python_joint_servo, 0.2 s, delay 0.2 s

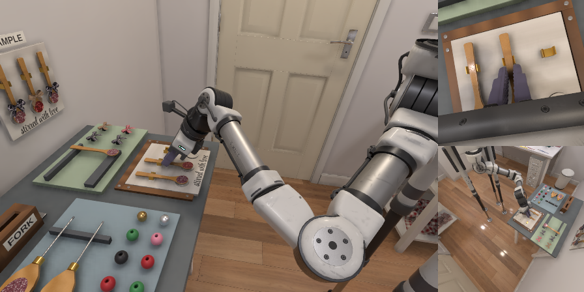R joints -80 62 83 118 139 88 -51, 754 190 29, 51 20 -83, 37 -93 0, 10. Torso joints 598. Base. Camera 387 598 452, 38 -73 -57, -86 -50 7
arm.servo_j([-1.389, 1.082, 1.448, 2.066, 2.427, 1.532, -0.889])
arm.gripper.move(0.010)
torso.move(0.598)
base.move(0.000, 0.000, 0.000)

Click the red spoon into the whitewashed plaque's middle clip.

arm.servo_j([-1.386, 1.081, 1.449, 2.063, 2.432, 1.535, -0.896])
arm.gripper.move(0.023)
